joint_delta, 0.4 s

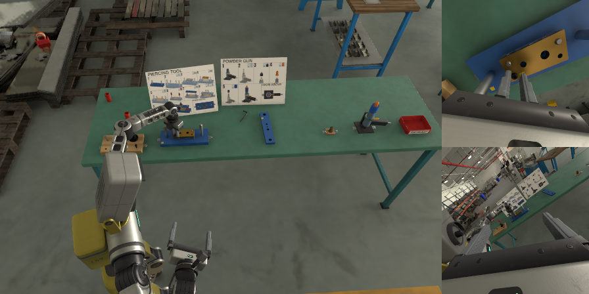R joints 25 79 29 130 -41 59 11, 289 -182 501, 37 91 -20, 83 -42 -36, 110. L joints 64 76 -72 57 90 -80 -165, 397 621 72, 2 -1 -100, 58 -82 2, 19. Torso joints 470. Base. Camera 239 -627 1518, 20 58 -79, 94 -34 -1

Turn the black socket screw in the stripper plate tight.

L508501488500503501667500 B500500500
